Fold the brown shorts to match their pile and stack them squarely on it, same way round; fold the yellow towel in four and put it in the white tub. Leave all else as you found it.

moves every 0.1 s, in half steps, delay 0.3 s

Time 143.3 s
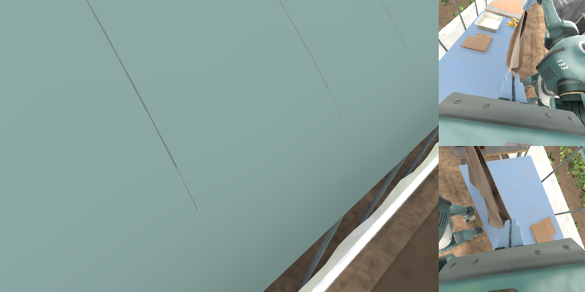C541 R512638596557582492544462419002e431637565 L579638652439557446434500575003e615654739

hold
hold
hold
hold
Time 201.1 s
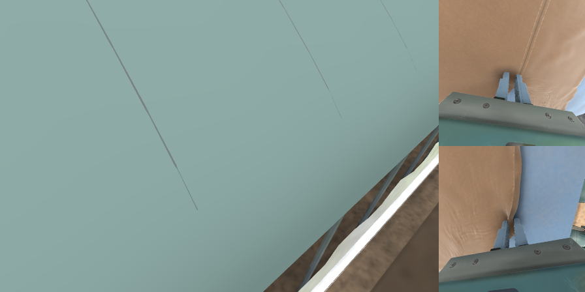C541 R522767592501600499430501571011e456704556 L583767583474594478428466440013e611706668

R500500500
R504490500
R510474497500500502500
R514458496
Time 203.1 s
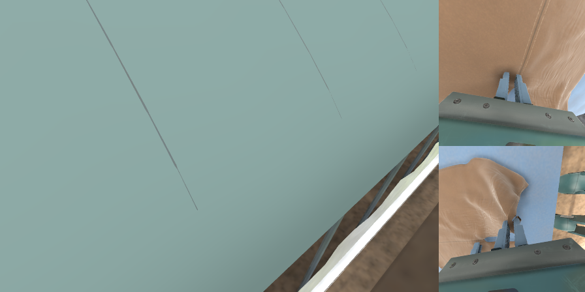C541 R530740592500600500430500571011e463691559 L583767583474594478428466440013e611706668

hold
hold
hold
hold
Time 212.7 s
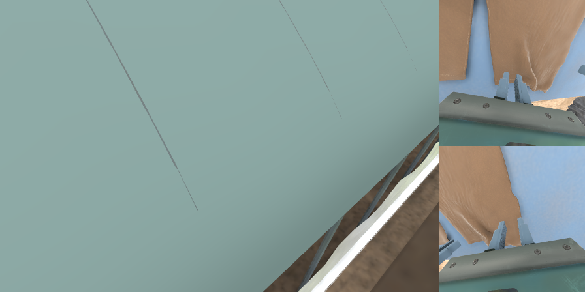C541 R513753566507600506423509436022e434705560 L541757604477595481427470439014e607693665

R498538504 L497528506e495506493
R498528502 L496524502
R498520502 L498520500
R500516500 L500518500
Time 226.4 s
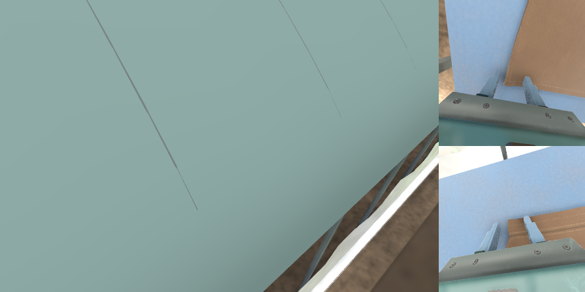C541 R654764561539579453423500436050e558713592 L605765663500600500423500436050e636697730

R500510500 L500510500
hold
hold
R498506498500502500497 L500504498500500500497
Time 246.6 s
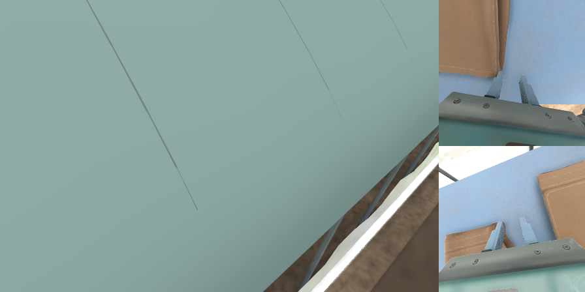C541 R575756497542583463424511436034e477707512 L486757565486598488424482437034e541689628

R474468515512498513500e494478499 L521470508502500498500
R474470515509500511500 L523472509
R474470519507500511500 L525472509502500498500
R476472519507498509500 L523476509
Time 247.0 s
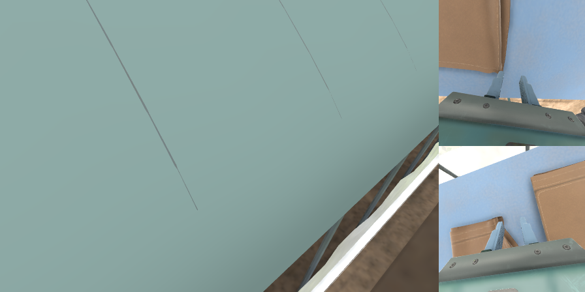C541 R570748499535589470423508436034e476702512 L489750566486598488424482437034e542686631

R478476517507498507500 L519478506
R483482512505500507500 L515484506
R489486509503500506500 L513488505502500498500
R495492505
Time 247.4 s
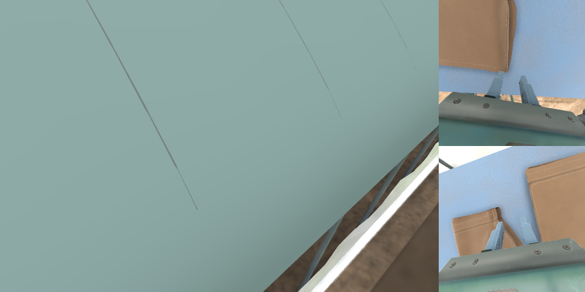C541 R565742503529592475423506436034e474699512 L494744567487599489424483437034e545684634

L502498500
hold
hold
R495504505500494502516 L512502501500506500522
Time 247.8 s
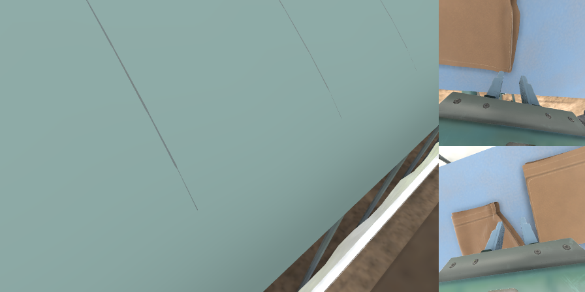C541 R562739504526594477423505436034e474698512 L496742568488599490424485437034e545683635

R487506512500486504500 L525504503500514500500
R480508518501476506500 L539508505500524498500
R475510523499470508500 L549510506500530496500
R473512525499468508500 L555510508500532496500
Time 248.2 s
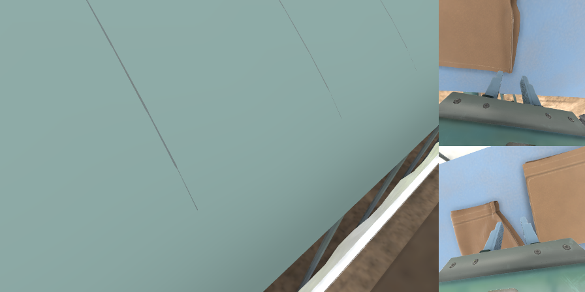C541 R561740505526594478426504432046e473698511 L499742568488599491421485441047e547684636

R473512525501466508500 L557510507500532496500
R473512523501466508500 L557510507499534494500
R471512524499468508500e481496494 L555508508499534494500
R471512526499468508500 L555508508502534496500
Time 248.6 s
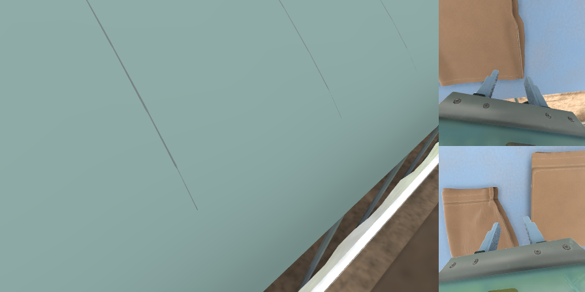C541 R556742511525596484444500417050e468700509 L510744570488599493409486461056e551688640

R471510526499466508500 L557508507502532496500e512508515
R473510523501466510500 L555510508500532496500e512506515
R471510524501468510500 L555510508500534496500e512508515
R471512526499468508500 L555510506500534496500
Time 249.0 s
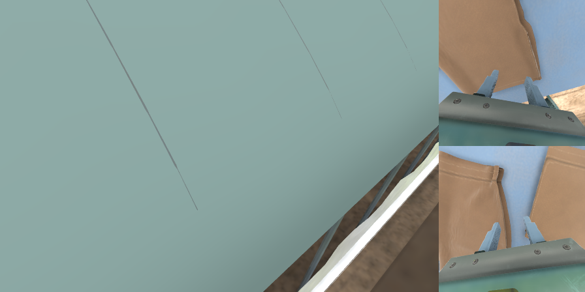C541 R549745516522597489466497406050e464700508 L522746571490599496402489485056e555691644

R471512526499468508500 L555510506500532496500
R471512524499466510500 L555510508500532496500
R471512524499466510500 L555508508499534494500
R471512524501468508500 L557508507499534494500
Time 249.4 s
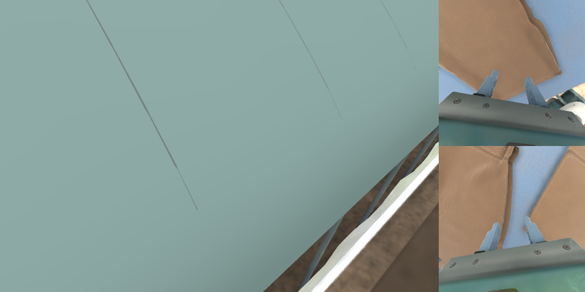C541 R543747521518598494490495401050e460701507 L534748573491600497401492509056e557693647

R471510524501468508500 L555510508502534496500
R471510524499468508500 L555510508500532496500
R471510524499468508500 L555510508500532496500
R471512524501466510500 L557508507500534496500
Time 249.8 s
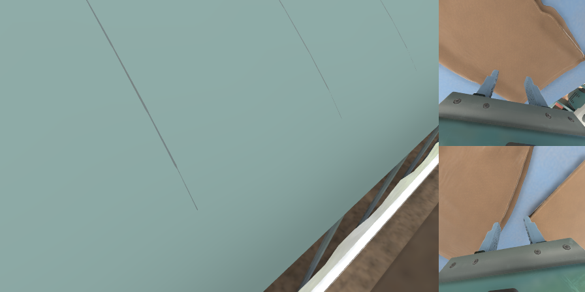C541 R537749526513599497516495401050e458702506 L546750574494600499406495534056e559696649

R471512524501466510500 L555508506500534496500
R471512524499468508500 L555510506499534494500e503500506
R471510524499468508500 L555510508499532494500
R474510521499470508500e498494500 L551508506500530496500
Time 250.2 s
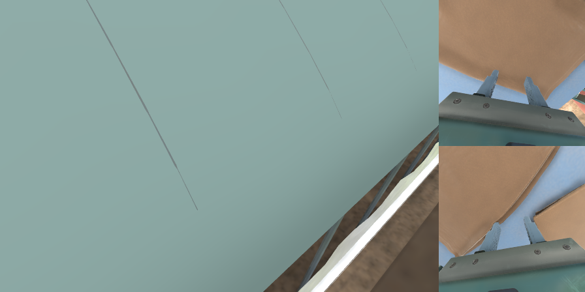C541 R530752531507600500540497408050e456703506 L558752576496600500417497556056e560698651

R478508519501474506500 L543508505500526498500
R484506514500480504500 L530506502500520498500
R487504508500488504500 L522502501500512498500
R495502505500494502500 L512502501500506498500
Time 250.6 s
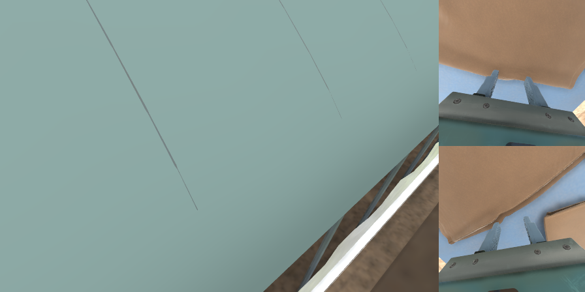C541 R525754536502600500559499419050e455703506 L569754577499600500432499573056e561699652

hold
R500500500
hold
R500500500 L500498502
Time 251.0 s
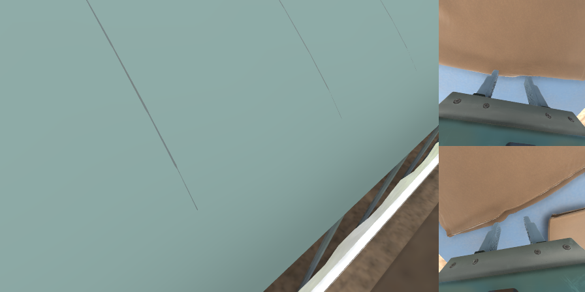C541 R523754537500600500564500423050e455703505 L572755577500600500436500577056e561699652

R502500502 L502498504
R505500505 L505500505 B500499498
R509500509500498500500 L505500509 B500497496
R511500511 L508500515500498500500 B499495495
R516500514500498500500 L512500519500496500500 B499494494
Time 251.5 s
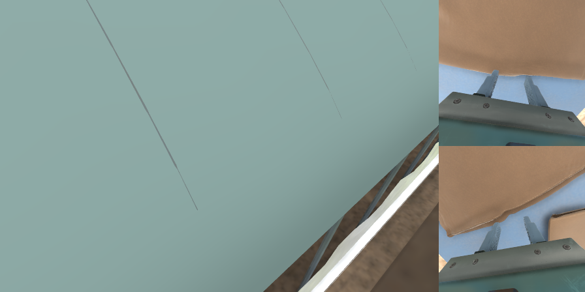C541 R523754537500600500564500423050e455703505 L572754578500600500436500577056e561699652

R518500520500496500500 L515500522500496500500 B499494492
R521500522500496500500 L515500526500496500500 B499493491
R523500523500496500500 L518500532502496500500 B499492490
R527500527500496500500 L520500536502496500500 B499490489
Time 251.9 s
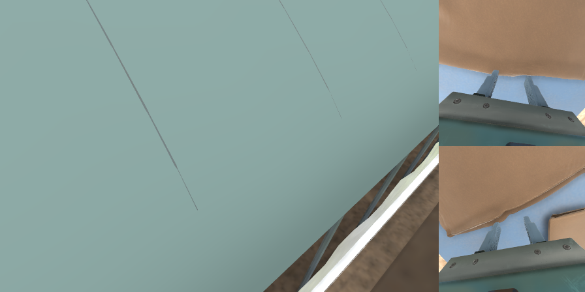C541 R523754537500600500564500423050e455703504 L572754578500600499436500577056e562699652

R530500529500494500500 L523500538500496500500e512492537 B498489487
R532500532500494500500 L525500541500494500500 B498489486
R534500534500494500500 L526498545500494500500 B498488485
R539500538500494500500 L530500549500494500500 B498487484
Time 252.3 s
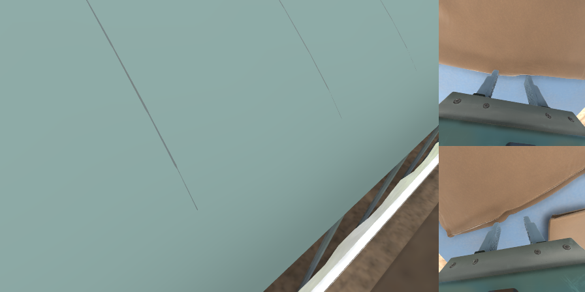C541 R523754537500600500564500423050e456702503 L572755578500600500436500577056e563699652

R539500540500494500500 L530502549500494500500 B498486483
R539500542500494500500e547492519 L530500551500492500500 B498486482
R541500543500492500500 L533500557500492500500 B497485482
R543500543500492498500 L535500558500492500500 B497484481
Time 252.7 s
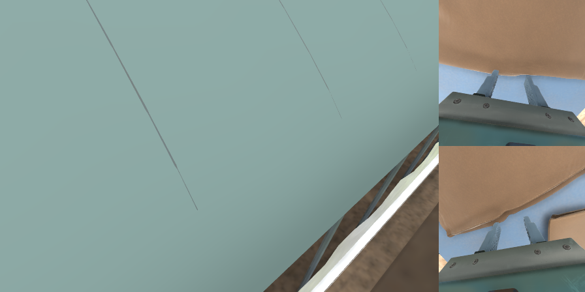C541 R523754537500600500564500423050e457702502 L572754578500600500436500577056e563699652

R544500545500492498500 L533500558500494500500 B497484481
R546500545500492500500 L535500558502494500500e506494554 B498484480
R548500549500492500500 L538500562502492500500 B497483480
R548500549500492500500 L538498562500490500500 B497483479
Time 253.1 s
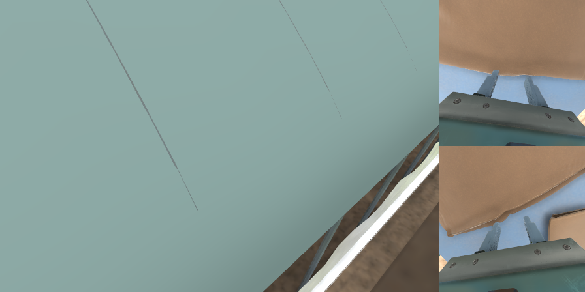C541 R523754537500600500564500423050e457701501 L571754577500600499436501577056e563699652

R546500547500492500500e550492534 L536498562500492500500 B497483479
R546500549500492500500 L536500562500492500500 B498483479
R548500549500492498500 L538502562500492500500 B497483479
R548500547500492498500 L535500560500492500500 B497483480
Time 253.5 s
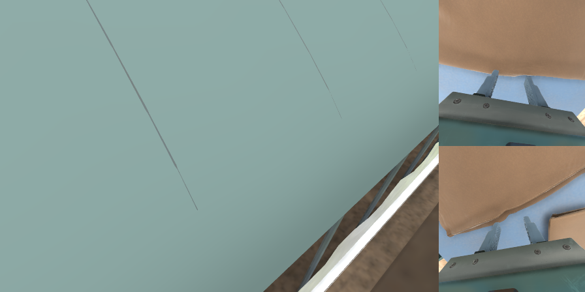C541 R523754537500600500564500423050e456701502 L572754577500600500436500577056e561699651

R546500547500492500500 L535500560502492500500 B497483480
R546500547500492500500 L535500560502492500500e498498549 B498484480
R546500545500492500500 L535500558500492500500e496498553 B498484480
R543500543500494500500 L533500557500492500500e496498549 B497484481
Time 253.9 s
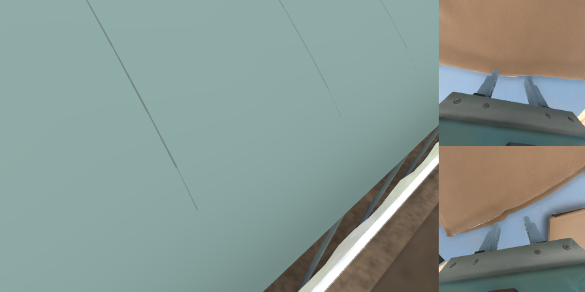C541 R523754537500600500564500423050e455701504 L571754577500600500437500577056e558700651

R541500541500494500500 L531500555500494500500 B497485482
R539500540500492498500 L530498553500494500500 B498486483
R539500540500492498500 L532500551500494500500 B498486483
R537500536500494500500 L530502547502494500500 B498487484
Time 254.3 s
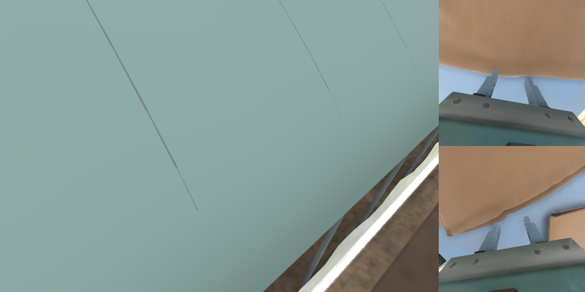C541 R522754537499600500563500422050e453701508 L571754577500600500437500578056e554700650

R534500534500496500500 L525500543502494500500 B498488485
R532500532500496498500 L525500541500494500500 B498489486
R530500529500494498500 L523500538500494500500 B498489487
R527498525e524494535 L520500534 B499490489
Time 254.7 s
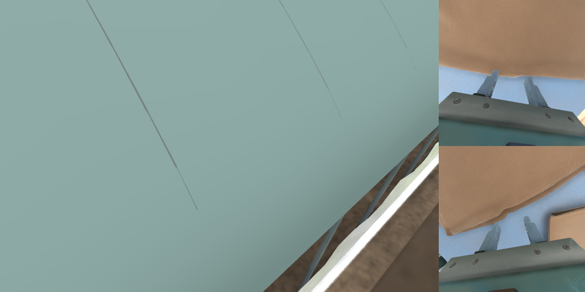C541 R522754537499600500563500422050e452702513 L571754576500600500437500578056e550701648

R523500523500496500500 L518500530500496500500 B499492490
R520500520500496500500 L515500526500496500500 B499493491
R516502516 L513500523500496500500 B499494492
R514500512500498500500 L510500517 B499495494
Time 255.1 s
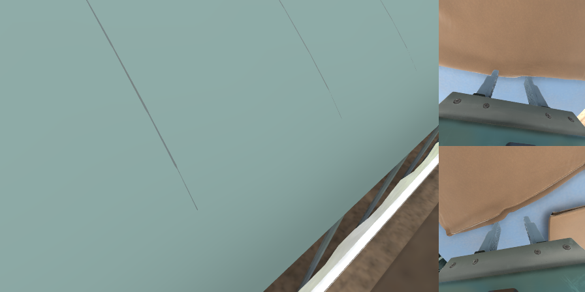C541 R522754536500600500563500422050e450701517 L571754576500600500437500578056e547702647

R511500511 L510500515500498500500 B499496496
R509500509 L507500511 B500497497
L503500506
R502500502
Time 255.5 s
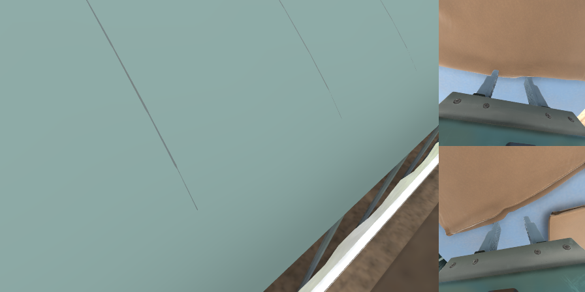C541 R522754536500600500563500422050e449702520 L571754576500600500437500578056e546703646

hold
R500500500 L500500500
hold
hold
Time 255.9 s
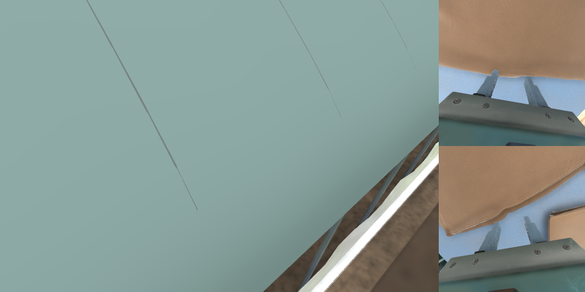C541 R522754536500600500563500422050e449702520 L571754576500600500437500578056e545703646

hold
R500506500500496500500 L500504500
R502516502502490498500 L500510500
R502526502503482496500 L498516502
R502530502503476496500 L498522502
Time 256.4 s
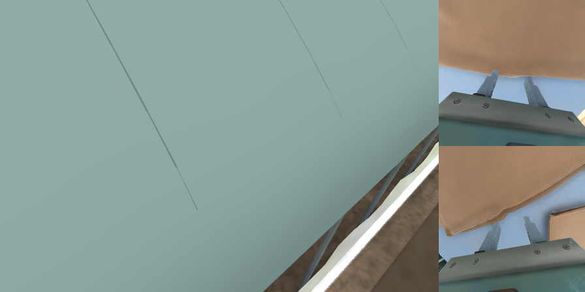C541 R522755536500600500563500423050e449702520 L571755576500600500437500578056e545703646

R504532503503478496500 L498526502500498500500
R505530505502482496500 L498528502
R503526506502490496500 L498528502
R503522506500496498500 L498526500
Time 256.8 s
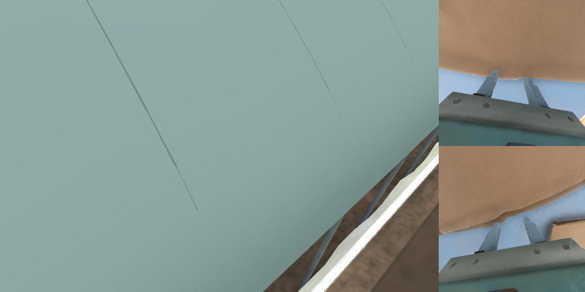C541 R523761537503600503574500433050e448706518 L571759576500600500437500577056e545704647

R502516504 L498520500
R502510504 L500514500
R502508502 L500514502
R502512502 L500518500
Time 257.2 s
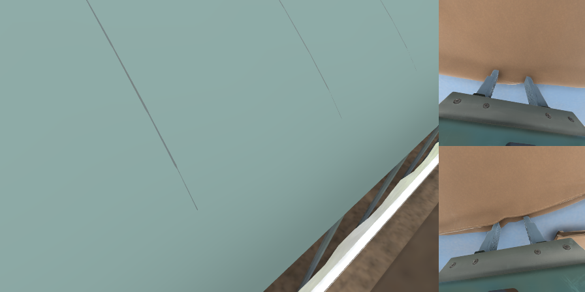C541 R524766538504600503577499437050e448709518 L571764577500600500436500577056e545706647

R500512502 L500518500
R500510500 L500514500
R500508500
hold
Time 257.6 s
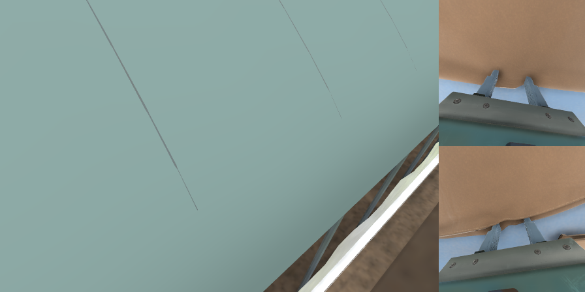C541 R524768538504600503577499437050e449710519 L570768577500600500436500577056e545707647

hold
R500508500500500500497 L502506500500500500497
hold
L500506502500500500497
R502508500500500500497
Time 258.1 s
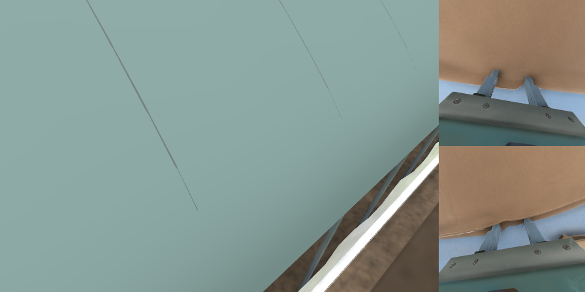C541 R524768538504600503577499437049e449710519 L570768577500600500436500577053e545707647

L500506500502500500497
R502506500498500500497
L502504500500500500497
R502506498500500498497
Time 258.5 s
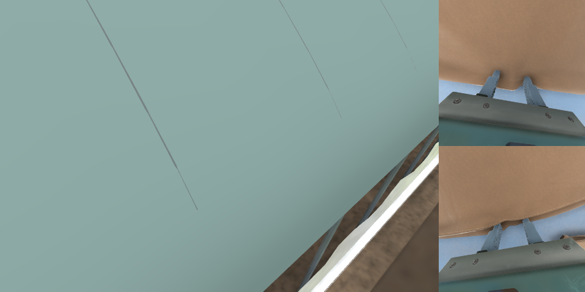C541 R524768538504600504577500437044e449710519 L570768577500600500436500577048e545707647

L500506502500500500497
R502506498500500500497
L500506502500500500497
R502506500498500500497
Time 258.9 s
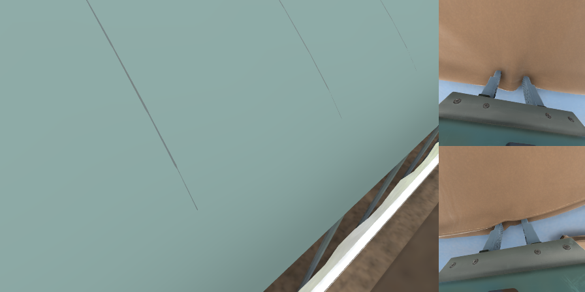C541 R524768539504600504577499437039e449710519 L570768577500600500436501577043e545707647

L502506500502500500497
R502506498500500498497
L500506500500500500497
R500506498500500500497
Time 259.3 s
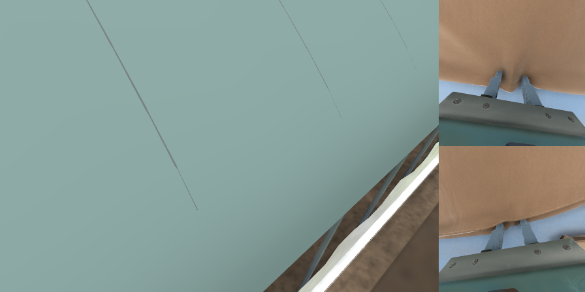C541 R524768539504600503577499437034e449710519 L570768577500600500436501577038e545707647

L500506502500500502497
R502508498498500500497
L502506500502500500497
R502506500500500500497
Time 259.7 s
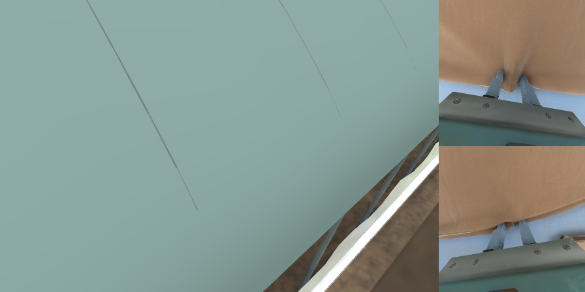C541 R524768538504600504578499437029e449710519 L570768577500600499436500577033e545707647

L500506502500500500497
R500506498500500500497
L500506502500500500497
R500506498498500500497
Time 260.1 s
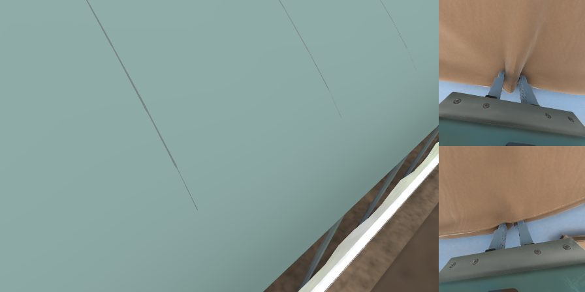C541 R524768538504600504577499437024e449710519 L570768577500600500436500577029e545707647

L500506500502500500497
R502506500500500500497
L502506500500500502497
R502506500500500500497
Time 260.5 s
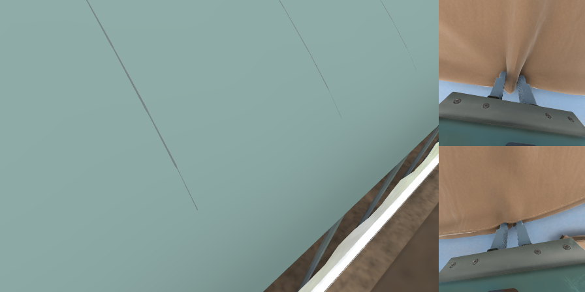C541 R524768538504600503578499437019e449710519 L570768577501600500436501577024e545707647

L500506502500500500497
R500506498500500500497
L500506502502500500497
R500506500500500500497
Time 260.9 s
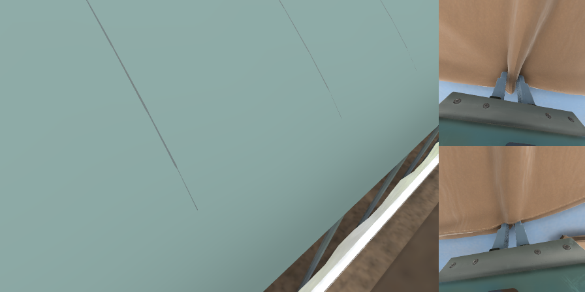C541 R524768538504600504577499437014e449710519 L570768577500600499436501577020e545707647

L500506500500500502497
hold
hold
L500506502502500500500
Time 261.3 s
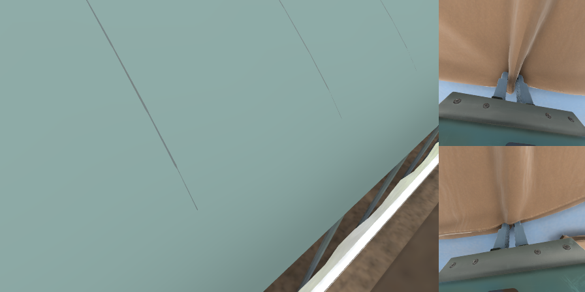C541 R524768538504600504577499437012e449710519 L570768577500600500436500577017e545707647

hold
hold
hold
hold
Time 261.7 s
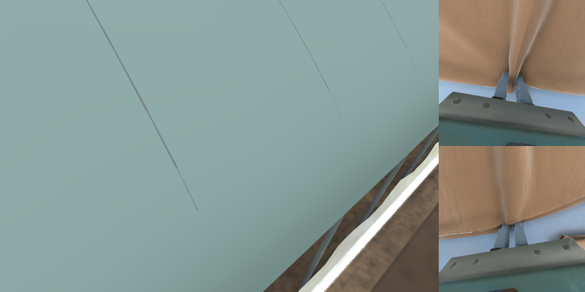C541 R524768538504600504577499437012e449710519 L570768577500600500436500577017e545707647

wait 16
R500508500498500500494 L500506502500500500491
R500508500498500500494 L500506502500500500491
R500508500500500502495 L502506502500500500493
L502506500502500502495
R500508500 L502506500502500502495
R500506500500500500500 L502506500500500500500
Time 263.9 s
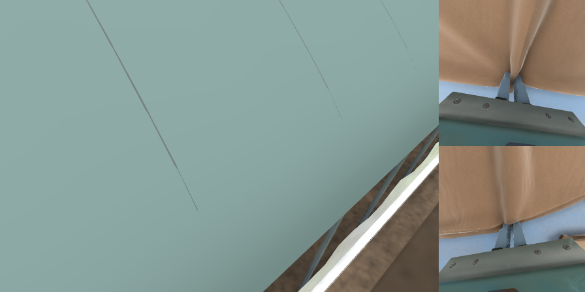C541 R524768538504600503577499437004e449710519 L570768577500600499436501577009e545707647

hold
R500506500500500500490
hold
hold
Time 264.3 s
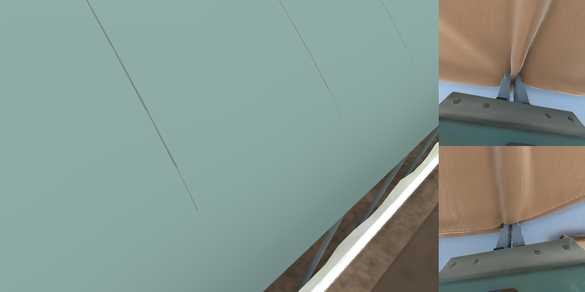C541 R524768538504600503577499437005e449710519 L570768577500600500436500577008e545707647

R500500500 L502498502
R502490500500502500500 L500490500
R502478502502504500500 L500478500
R500468502502504498500 L500468500
R500464500502504498500e497474494 L500464500e500498500
